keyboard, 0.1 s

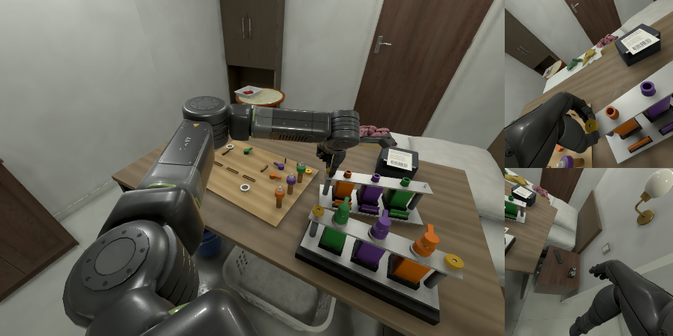R 483 206 -149, 0 100 0, 81 0 59, 96, tips 15 -12 123, 21 106 124, 4 106 125, -13 107 122, -28 104 102. L 236 427 519, -1 100 0, -27 0 -96, 21, tips 17 -28 124, 23 -64 126, 6 -65 125, -10 -40 63, -21 -39 57. Base. Head 54 37. Camera 1397, -2 62 78, 100 3 0

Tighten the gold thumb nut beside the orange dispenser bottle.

L> e10 x15 middle 0 1 -1 little 0 -1 -1
